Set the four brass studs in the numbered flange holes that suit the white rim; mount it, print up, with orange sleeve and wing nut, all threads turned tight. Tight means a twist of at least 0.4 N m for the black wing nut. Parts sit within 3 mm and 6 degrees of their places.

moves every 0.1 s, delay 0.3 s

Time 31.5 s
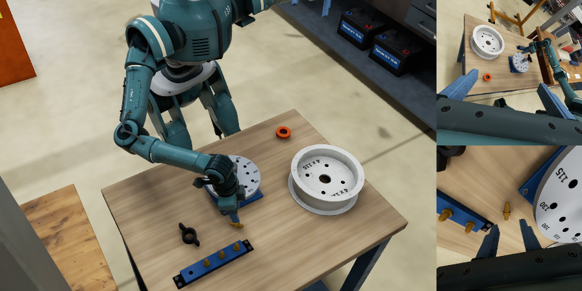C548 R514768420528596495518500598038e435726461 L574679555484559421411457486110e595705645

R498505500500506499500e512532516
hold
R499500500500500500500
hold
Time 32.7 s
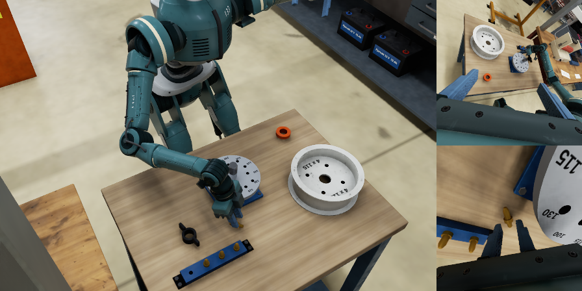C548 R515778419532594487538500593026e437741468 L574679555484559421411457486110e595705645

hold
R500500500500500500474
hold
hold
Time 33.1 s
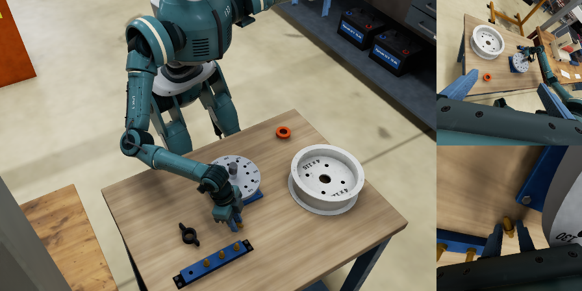C548 R515781419532594487538500593025e437742469 L574679555484559421411457486110e595705645

hold
R500499500
R500494500
R499487499
R492479497
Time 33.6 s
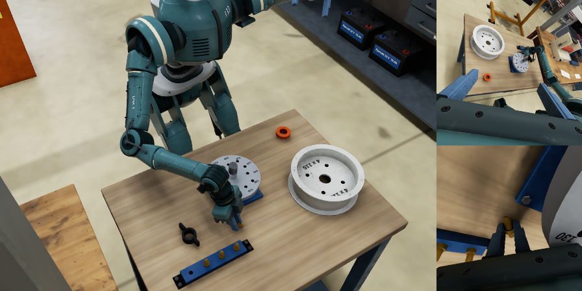C548 R515781419532594487538500593016e437742469 L574679555484559421411457486110e595705645

R482475495500501500500
R467478491
R455485488501501500500
R447492486501501500500
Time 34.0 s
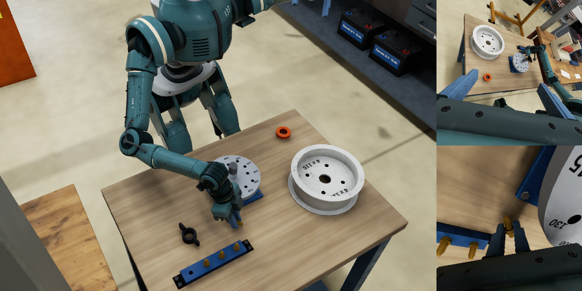C548 R513775419532594487538500592016e434740468 L574679555484559421411457486110e595705645

R446495486
R446498486500501500500
R446501486
R446505486500502500500
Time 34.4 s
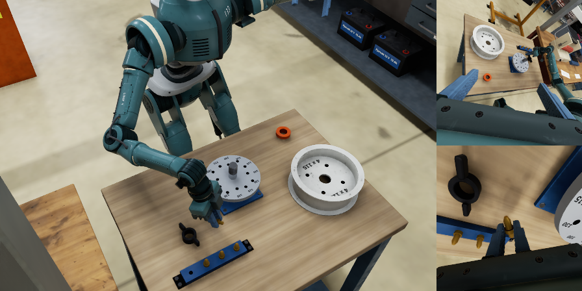C548 R491769413532594487540499592016e418735469 L574679555484559421411457486110e595705645

R447509486
R454513488500501501500
R463517490500501501500
R479518495e493503506
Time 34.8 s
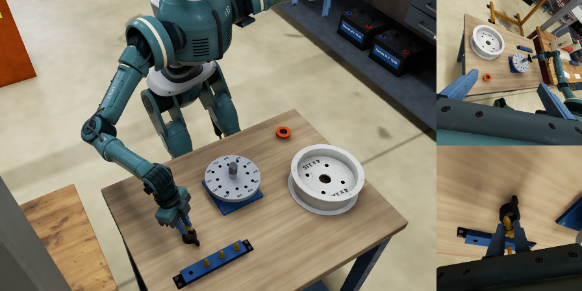C548 R471770408532594486541499591016e404730473 L574679555484559421411457486110e595705645

R491518498
R499516500
R500512500
R500507501
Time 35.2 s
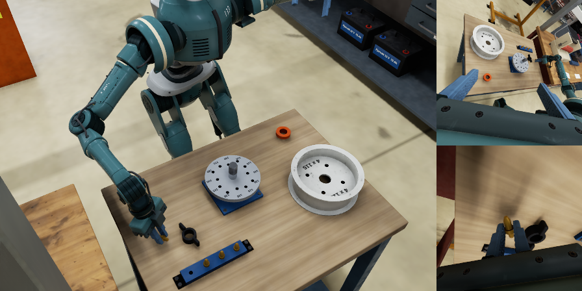C548 R459777405531594486542500591016e400730475 L574679555484559421411457486110e595705645

hold
hold
R500501500
R500501500501500500512
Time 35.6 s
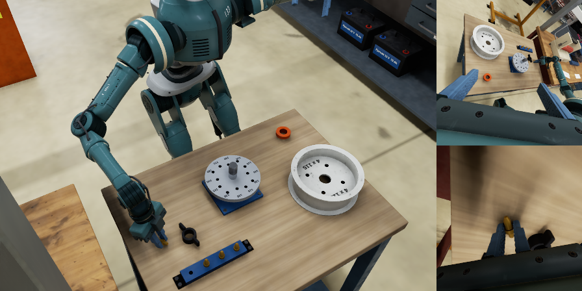C548 R458781405531594485542500591016e400731476 L574679555484559421411457486110e595705645

hold
hold
hold
hold
R500497499
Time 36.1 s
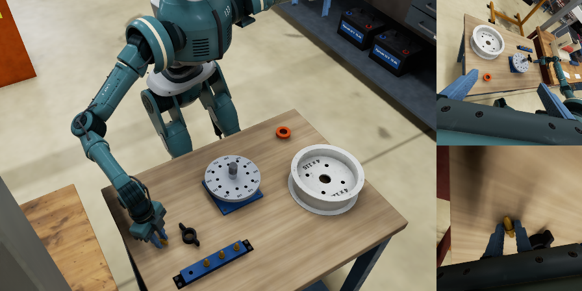C548 R458781405531594486542499591028e400731475 L574679555484559421411457486110e595705645

R500492499
R500484499499500498500
R500480499498500495510
R498483501496501491500
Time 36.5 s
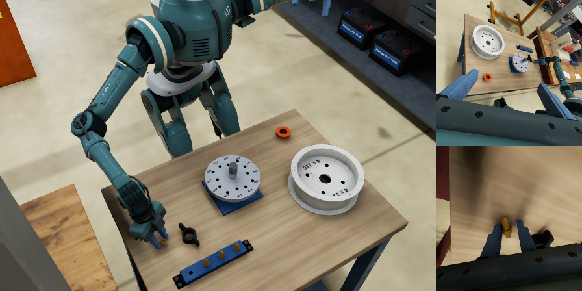C548 R458781405531594487542499591028e400731475 L574679555484559421411457486110e595705645

R495488502494502488500
R494492503494501488500
R494495503495501490500e484502517
R496499502497501493500
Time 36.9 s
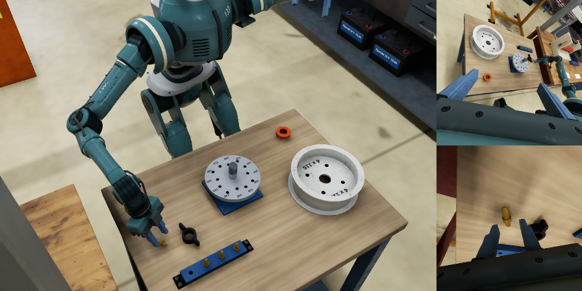C548 R458774405539590482543499590038e394727479 L574679555484559421411457486110e595705645

R497501501498501495500
hold
hold
hold
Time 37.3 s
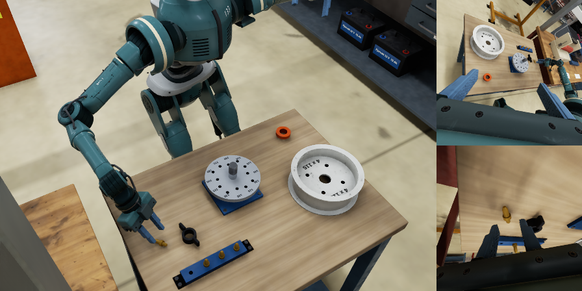C548 R456772406550583476544500590038e389728484 L574679555484559421411457486110e595705645

R499505500500501500488
R499510499499503500500
R499515499
R500517499500502500500
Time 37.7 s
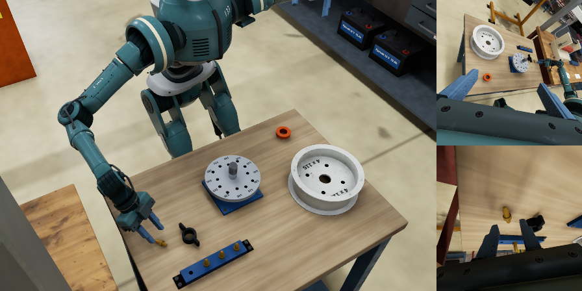C548 R455772406551582475545500589037e389729484 L574679555484559421411457486110e595705645

R500517500
R500514500500500500474
R500507500
hold
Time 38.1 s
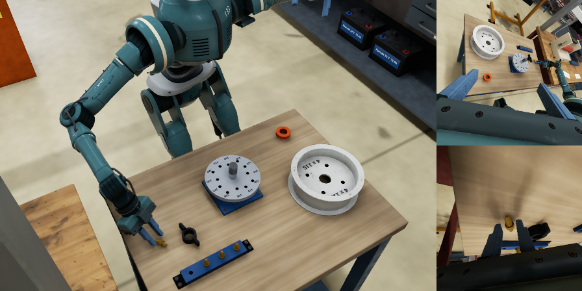C548 R455779406550582473547500588026e390732485 L574679555484559421411457486110e595705645

hold
R500501500
R500495500
R500488500
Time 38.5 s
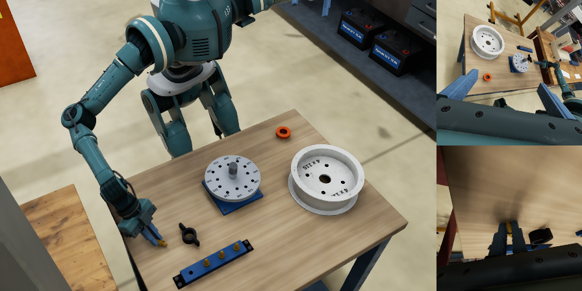C548 R455780406550582473547500588010e390732486 L574679555484559421411457486110e595705645

R500482500501496501500
R500481502501492503500
R501483503502484506500
R501486504503478509500
R501486505503475510500
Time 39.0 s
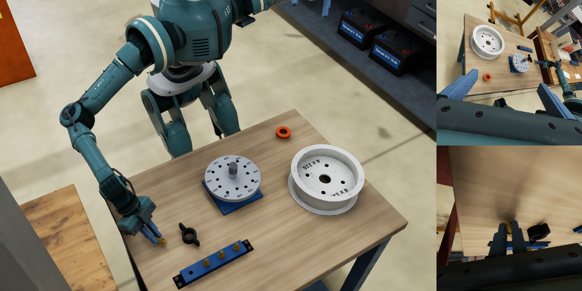C548 R455775406550583476544500590010e390729484 L574679555484559421411457486110e595705645

R502487506502474510500
R503488507501474511500
R504488507500474511500
R505488506499474511500
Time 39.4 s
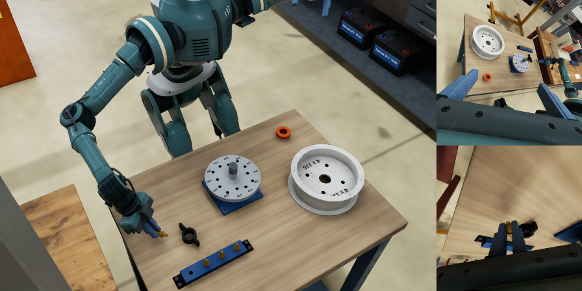C548 R456769408544590493514501599010e395724476 L574679555484559421411457486110e595705645

R505489506498474510500
R506490507497474510500
R506491507496474510500
R506491506495474509500
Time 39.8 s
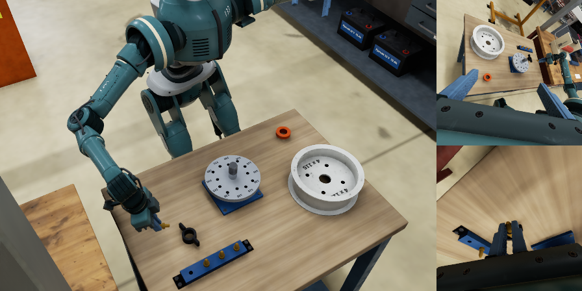C548 R457765411529596506476501597010e403723470 L574679555484559421411457486110e595704645

R506492506495474508500
R507492506494474508500
R508492505493474508500
R509492505492474507500
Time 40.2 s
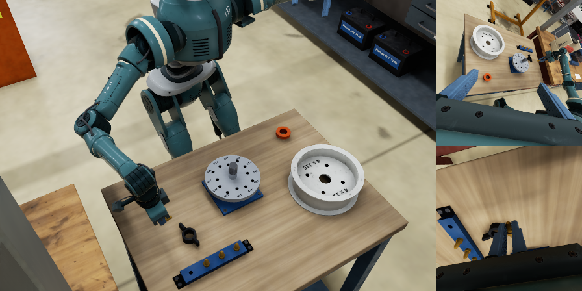C548 R460761414510599507438501579010e408722467 L574679555484559421411457486110e595704645

R509493505492474505500
R509494505491475504500
R509494505490475503500
R510494505490474503500
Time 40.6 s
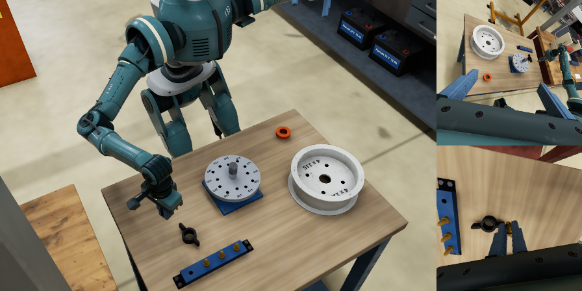C548 R463758416499600497413500550010e409721466 L574679555484559421411457486110e595705645

R511494505490474502500
R512495505490474501500
R512495505490474500500
R513495505490474499500
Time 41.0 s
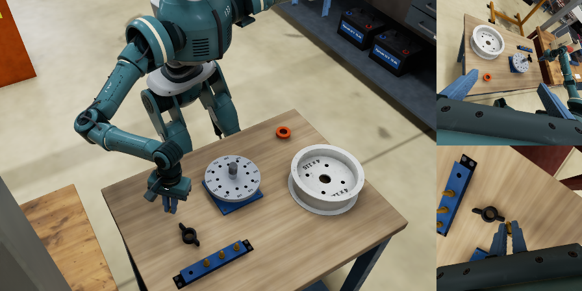C548 R467756418497599484402500519010e407719466 L574679555484559421411457486110e595705645

R514495505490474498500
R514496506490474497500
R514496507490475496500
R514496507490475494500
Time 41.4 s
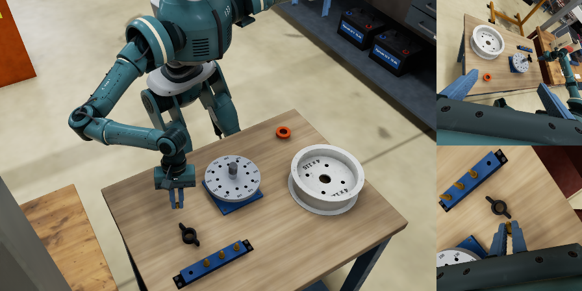C548 R472753420506595469402500482010e402717468 L574679555484559421411457486110e595705645

R515496507491474494500
R515496508492474493500
R516496509492474492500
R516496510493474492500
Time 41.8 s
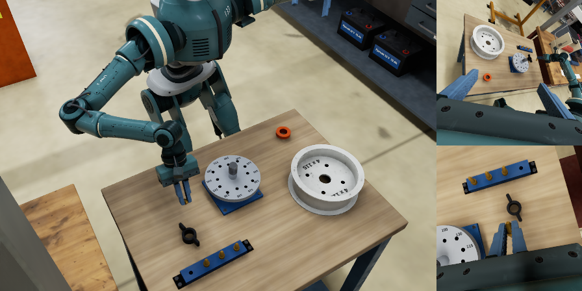C548 R479752423527588461418500443010e394711472 L574679555484559421411457486110e595705645

R516497510494474491500
R515498510495474490500
R515498511496474490500
R515497512496474490500
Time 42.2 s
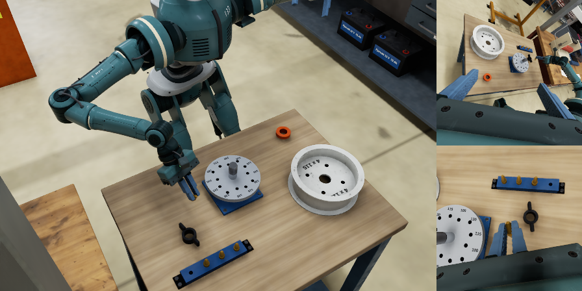C548 R485750427548581465441500419010e389704475 L574679555484559421411457486110e595705645

R515498512497474490500
R514499513498474489500
R514499514499474489500
R514499514500473489500
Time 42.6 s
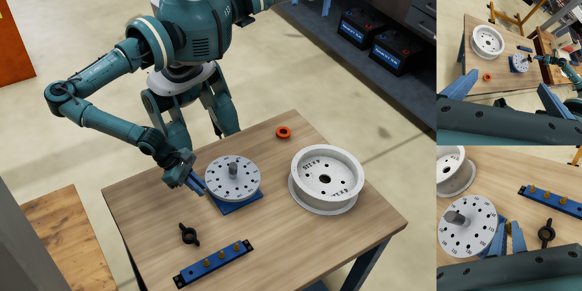C548 R491749431569570482474501403010e388703476 L574679555484559421411457486110e595705645

R514500515501473489500
R513501515502473488500
R511503515503474489500
R509504513503476490500
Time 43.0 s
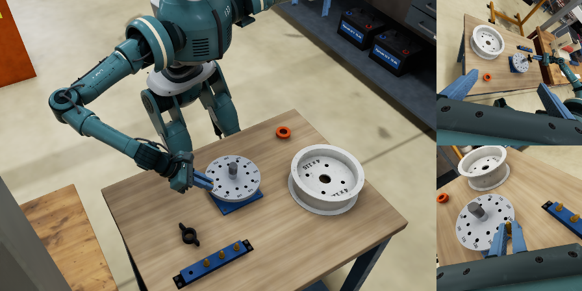C548 R498749438581557514517501401010e393713474 L574679555484559421411457486110e595705645

R506505511503478492500
R503505508503483494500
R502503504502489496500
R500502502
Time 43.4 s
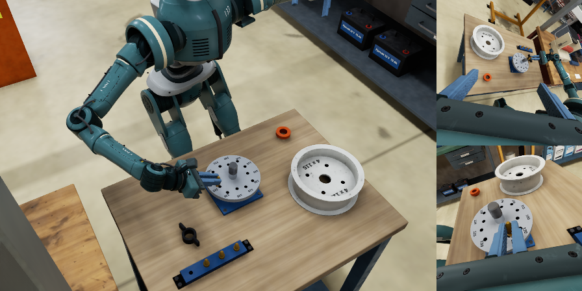C548 R501751443578544545550500413010e404727471 L574679555484559421411457486110e595705645

hold
hold
hold
R500503501501500500500
